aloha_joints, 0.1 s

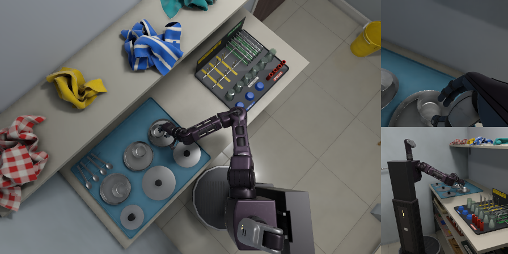R joints -24 68 10 123 19 -63 96, 429 -405 85, 38 12 -92, 62 -77 15, 22, tips 13 22 104, 20 56 105, 5 57 106, -9 34 56, -18 33 50. Torso joints 713. Base. Camera 282 -178 1290, 0 -21 -98, -100 0 0
[-0.427, 1.179, 0.178, 2.143, 0.335, -1.093, 1.671, 0.27, 0.013, 0.022, 0.104, 0.020, 0.056, 0.105, 0.005, 0.057, 0.106, -0.009, 0.034, 0.056, -0.018, 0.033, 0.050, 0.713, 0.000, 0.000, 0.000]

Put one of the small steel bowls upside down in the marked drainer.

[-0.405, 1.171, 0.148, 2.133, 0.320, -1.089, 1.672, 0.27, 0.013, 0.022, 0.104, 0.020, 0.056, 0.105, 0.005, 0.057, 0.105, -0.009, 0.034, 0.056, -0.018, 0.033, 0.050, 0.713, 0.000, 0.000, 0.000]
